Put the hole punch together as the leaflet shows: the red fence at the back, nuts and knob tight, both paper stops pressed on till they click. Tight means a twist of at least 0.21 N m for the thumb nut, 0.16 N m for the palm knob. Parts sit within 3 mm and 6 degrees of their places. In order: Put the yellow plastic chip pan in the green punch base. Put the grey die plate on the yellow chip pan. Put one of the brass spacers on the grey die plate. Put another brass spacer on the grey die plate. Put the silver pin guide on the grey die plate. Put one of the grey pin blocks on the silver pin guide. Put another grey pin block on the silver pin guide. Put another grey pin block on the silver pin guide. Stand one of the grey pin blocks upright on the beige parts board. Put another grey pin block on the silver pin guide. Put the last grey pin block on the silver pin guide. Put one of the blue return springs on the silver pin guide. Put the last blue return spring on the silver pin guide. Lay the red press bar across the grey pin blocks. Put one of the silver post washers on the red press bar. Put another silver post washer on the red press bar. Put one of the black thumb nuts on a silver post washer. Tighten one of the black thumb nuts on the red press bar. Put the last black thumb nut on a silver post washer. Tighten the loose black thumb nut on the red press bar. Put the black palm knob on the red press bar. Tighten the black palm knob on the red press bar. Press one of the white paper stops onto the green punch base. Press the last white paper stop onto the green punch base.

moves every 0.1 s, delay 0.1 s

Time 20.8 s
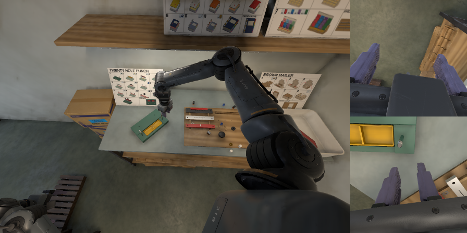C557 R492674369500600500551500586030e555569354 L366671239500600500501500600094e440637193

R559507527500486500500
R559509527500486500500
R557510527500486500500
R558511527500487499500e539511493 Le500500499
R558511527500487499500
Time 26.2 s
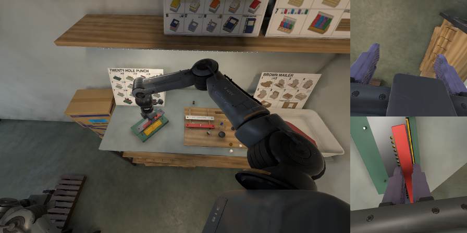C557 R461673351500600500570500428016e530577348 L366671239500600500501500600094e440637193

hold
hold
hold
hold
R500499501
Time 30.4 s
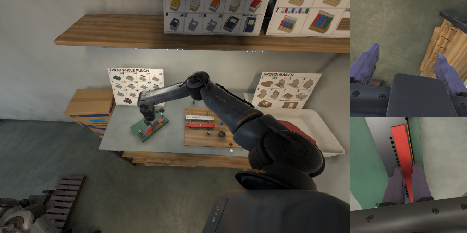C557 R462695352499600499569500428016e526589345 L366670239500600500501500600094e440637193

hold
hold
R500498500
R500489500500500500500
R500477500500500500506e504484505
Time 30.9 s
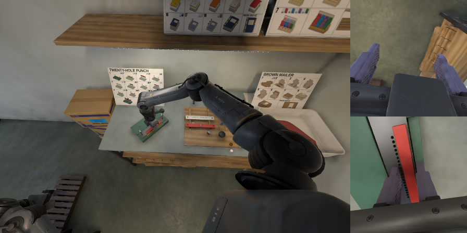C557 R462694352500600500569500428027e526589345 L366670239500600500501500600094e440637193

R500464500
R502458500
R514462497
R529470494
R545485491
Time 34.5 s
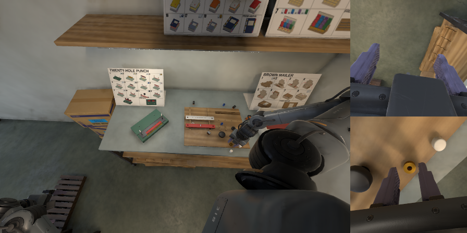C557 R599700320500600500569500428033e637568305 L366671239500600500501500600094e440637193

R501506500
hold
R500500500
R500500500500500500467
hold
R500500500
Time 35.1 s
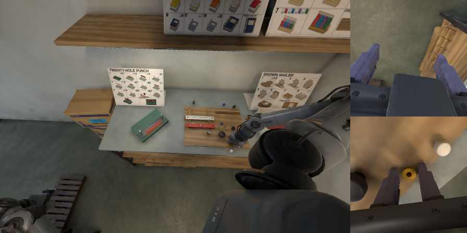C557 R599703320500600500569500428033e637569306 L366670239500600500501500600094e440637193

hold
hold
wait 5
R500500499
hold
hold
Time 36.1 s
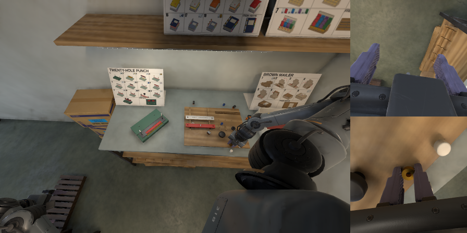C557 R599703320500600500569500428021e637569306 L366670239500600500501500600094e440637193

hold
R500488500
R498475500
R489466504e505482487
R476464509e500488497
R459474515e491501519
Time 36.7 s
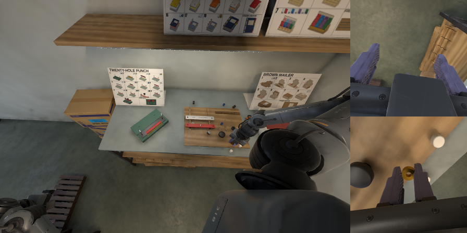C557 R596692321500600500569500427021e638562302 L366671239500600500501500600094e440637193

R445487520e481516540
R438493522e471519551
R438494521e464519553
R439494518e459519549
R437493515
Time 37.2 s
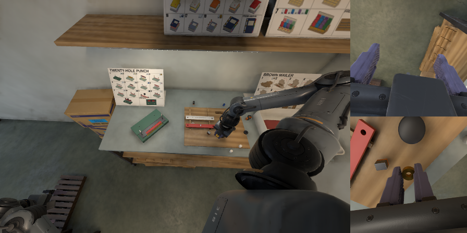C557 R566685332500600500569500428021e622572327 L366671239500600500501500600094e440637193

R436492511
R437493508
R437493507
R436492507
R436492506
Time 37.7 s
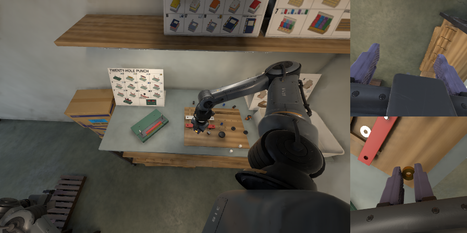C557 R531681338500600500569500428021e592577348 L366671239500600500501500600094e440637193

R437493506e437502517
R437493506e437499512
R436492506e439498507
R436492504
R436493502
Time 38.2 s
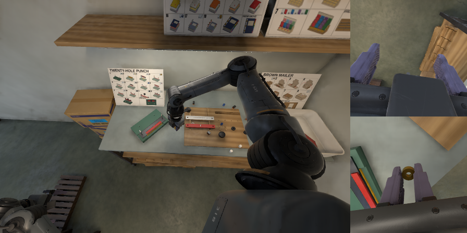C557 R496677341500600500569500428021e557577354 L366671239500600500501500600094e440637193

R436494499
R437495495
R437495492
R440496490e442494478
R447497491e448489476
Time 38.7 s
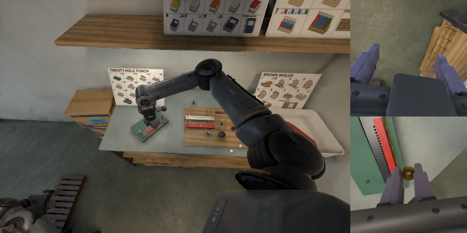C557 R460674339500600499569499428021e524577346 L366671239500600500501500600094e440637193

R456497494e458494477
R469498496
R481499497
R491500498
hold
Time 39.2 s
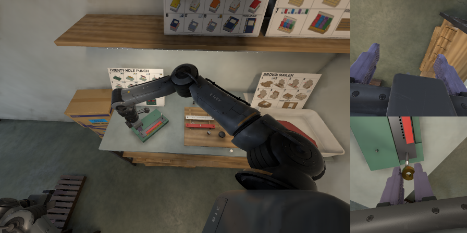C557 R442673337500600500569500428021e510576337 L366671239500600500501500600094e440637193

hold
hold
hold
hold
R501502501
R501504501
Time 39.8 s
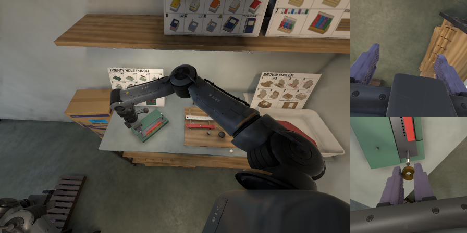C557 R442673337500600500569500428021e510576337 L366671239500600500501500600094e440637193

R501505501
R501505501
R500505501
R500504501
R500504500
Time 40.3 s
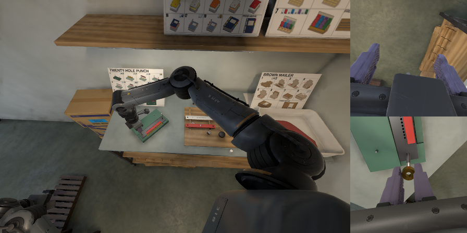C557 R442676337500600500569500428021e510578337 L366671239500600500501500600094e440637193

R500505500
R500506500
R500505500
R500505500
R500505500
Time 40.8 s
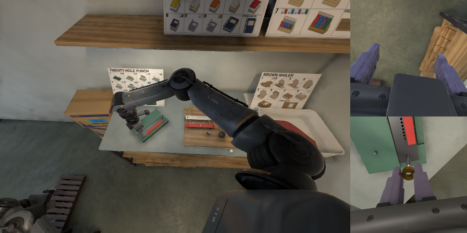C557 R442679337500600500569500428021e509580337 L366671239500600500501500600094e440637193

R500505500
R500505501
R500505500
R500505500
R500505500
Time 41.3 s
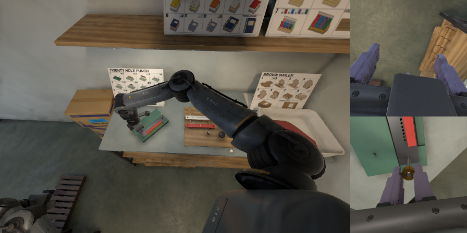C557 R442681337500600500569500428021e509581336 L366671239500600500501500600094e440637193

R500505500
R500505500
R501505500
hold
R500500500
hold
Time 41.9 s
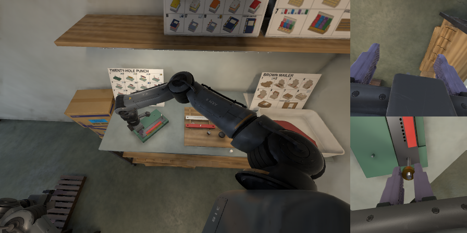C557 R442683337500600500569500428021e509582336 L366671239500600500501500600094e440637193

hold
hold
hold
hold
R501500500
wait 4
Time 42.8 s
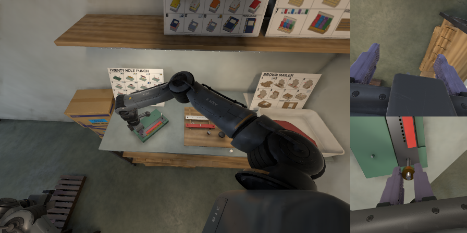C557 R443683337500600500569500428021e509582336 L366671239500600500501500600094e440637193

R500501500
hold
hold
R501499500
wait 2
R500500501
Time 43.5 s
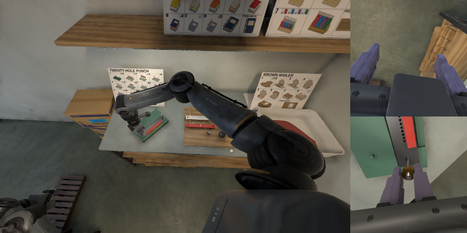C557 R443683337500600500569500428021e509582336 L366671239500600500501500600094e440637193

hold
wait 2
R499501500
R500502500
R500502500
R500502500
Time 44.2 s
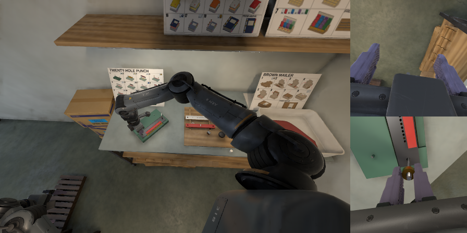C557 R443683337500600500569500428021e509583336 L366671239500600500501500600094e440637193

hold
hold
hold
R500508500
R500518500
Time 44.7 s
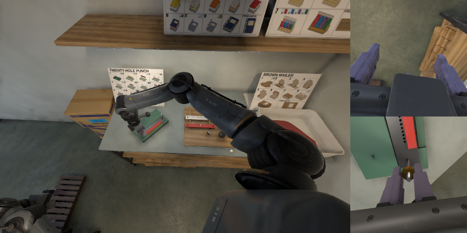C557 R442685338500600500569500428021e509584335 L366671239500600500501500600094e440637193

R500523499
R500523500
R500518500500500501500
R500512500500499501514
R500506500500500500511
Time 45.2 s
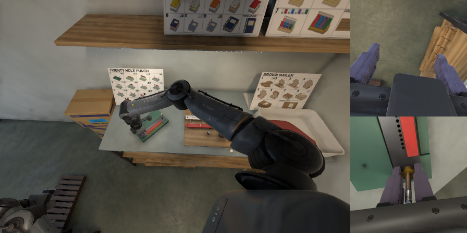C557 R443695337499600500569500428021e507590333 L366671239500600500501500600094e440637193

R500502500
hold
hold
hold
R500498500
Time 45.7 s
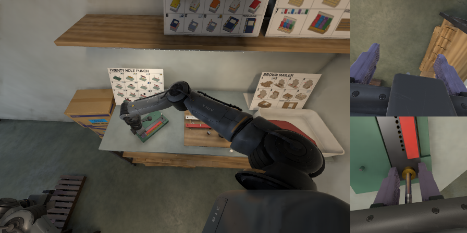C557 R443696337500600500569500428032e507590332 L366671239500600500501500600094e440637193

R500488500
R500476500
R499464500
R502457500
R517462499500501500500e521474519
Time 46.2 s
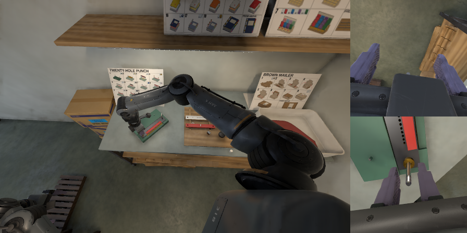C557 R443681337499600500569500428032e510582337 L366671239500600500501500600094e440637193

R534472498500502500500
R550486497500503499500
R559497497500504499500
R563503496499505500500
R564504496499505500500
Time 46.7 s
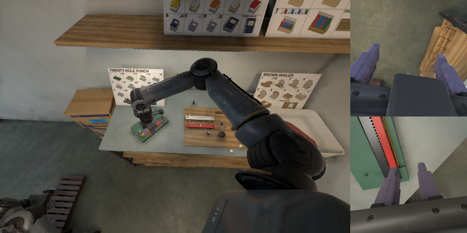C557 R470674336499600500564501423032e536577350 L366671239500600500501500600094e440637193

R564505496500505499500e555500512
R563506495500505499500e555497508
R563506495499505500500
R564506496499504500500
R564506497500504499500
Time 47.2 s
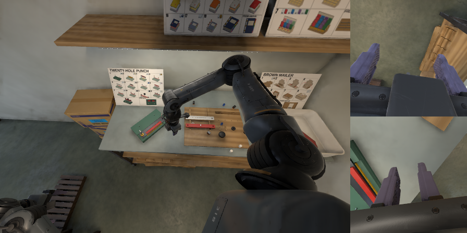C557 R505677333499600500557501418032e569577353 L366671239500600500501500600094e440637193

R563506496500505499500
R562505496500505500500
R563505496500505500500
R563505496500504499500
R563506496499504500500
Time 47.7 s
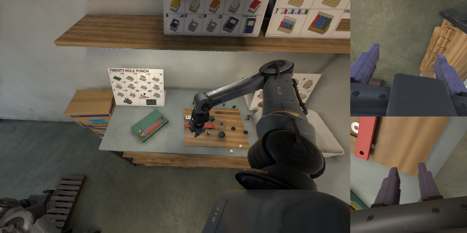C557 R539680330500600500549501413032e603576342 L366671239500600500501500600094e440637193

R563506496499505500500e561490455
R564505496500505500500e557489449
R562505496500505500500e550487446
R563505496500505500500e542484444
R562506497500505500500e533482446
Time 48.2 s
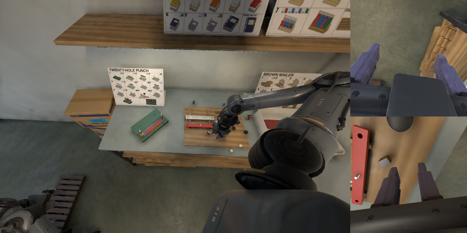C557 R574683328499600500541500409032e632569314 L366671239500600500501500600094e440637193

R564506496500504499500e526483448
R564505496500504500500e520482451
R563505496501505500500
R563505496501505500500e503474477
R563505496500505500500e497470492
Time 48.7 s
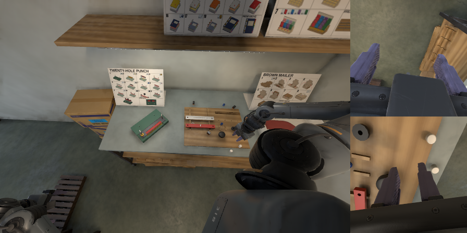C557 R609686325500600500533500406032e641557291 L366671239500600500501500600094e440637193

R563505497500505500500e494475502
R560505497500504500500e496484501
R552504497500504499500
R543503497
R530502498501502500500
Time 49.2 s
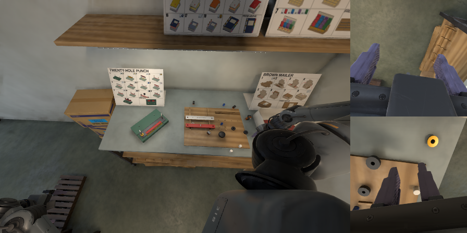C557 R639688323500600500526500403032e640550290 L366671239500600500501500600094e440637193

R519502499500502500500
R509501500
hold
hold
R500500499 B499501500
B495508500
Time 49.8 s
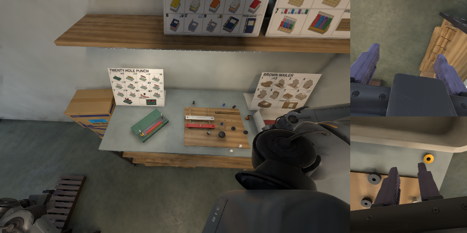C557 R645688323500600500524500403032e640551290 L366671239500600500501500600094e440637193

B489518500
B485524500
B488520500
hold
R500498505501500500500
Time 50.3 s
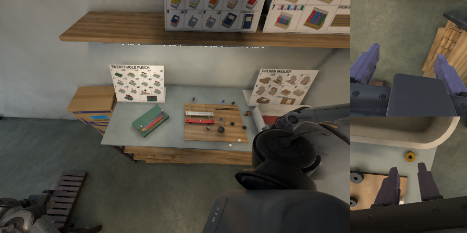C558 R645689322500600499524499403032e640551290 L366671238500600499501501600094e440637193

hold
hold
R500501498
hold
hold
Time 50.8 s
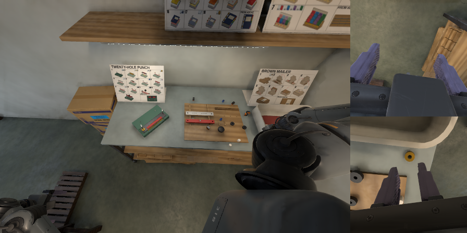C557 R645688323500600500524500403032e640551289 L366671239500600500501500600094e440637193

hold
R501506499500506500500
R501514499500512500500
R501522498500516500500
R502527498500517500500
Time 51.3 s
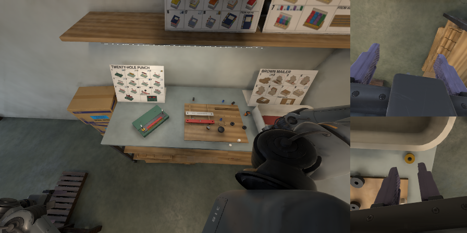C557 R645693323500600500512500401032e641556289 L366671239500600500501500600094e440637193

R501526499500512500500
R500522500
R500516500
R501510500500500500468
R501504500
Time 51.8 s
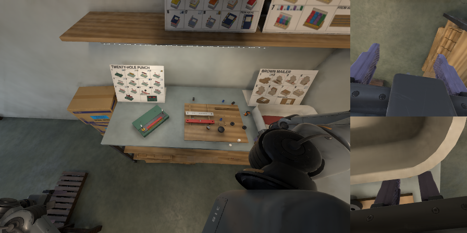C557 R645704322500600500498500400032e642566291 L366671239500600500501500600094e440637193

R500501500
hold
hold
hold
hold
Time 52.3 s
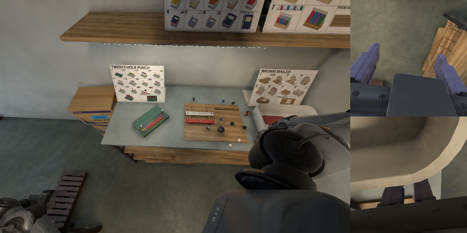C557 R645705322500600500498500400020e642566291 L366671239500600500501500600094e440637193

hold
R500489500
R499476500
R495464502e499471489
R486460507e497469491
R469470515e495479503
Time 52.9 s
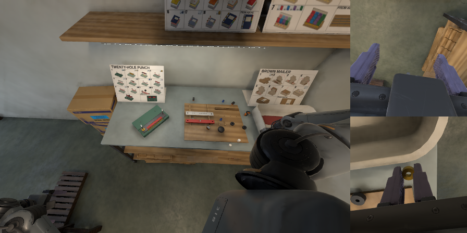C557 R644693323500600500498500400019e641554288 L366671239500600500501500600094e440637193

R453483522e495493513
R444492526e495502520
R444495526e494507525
R443495526e492510529
R442495526e490512531
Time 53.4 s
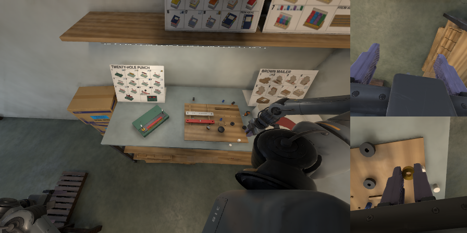C557 R618686335500600500498500400019e638555299 L366671239500600500501500600094e440637193

R442495525e488515532
R442495523
R442494521
R441494520
R441495520
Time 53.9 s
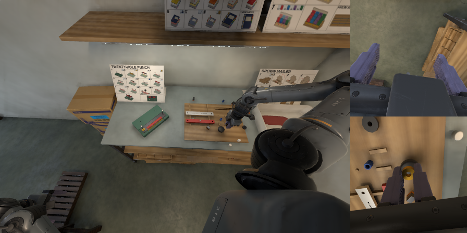C557 R586682348500600500498500400019e629563319 L366670239500600500501500600094e440637193

R441495520
R441495520
R440494519
R441494519
R441494520
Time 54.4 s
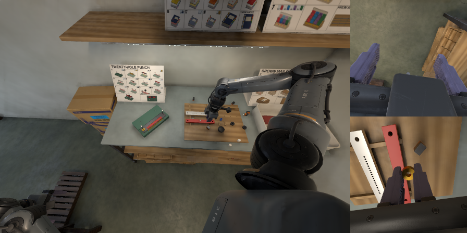C557 R553679360500600500498500400019e609573338 L366670239500600500501500600094e440637193

R441495520
R441495519e449510525
R441495518
R440493518
R440495515
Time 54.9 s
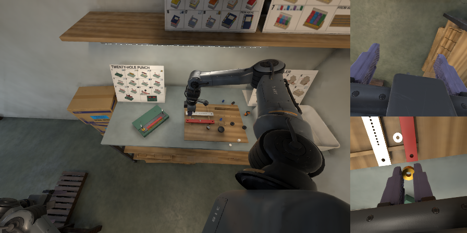C557 R520676371500600500498500400019e581579351 L366671239500600500501500600094e440637193

R440495514
R440495512
R442495511
R450496510e446497497
R459496508e453490495
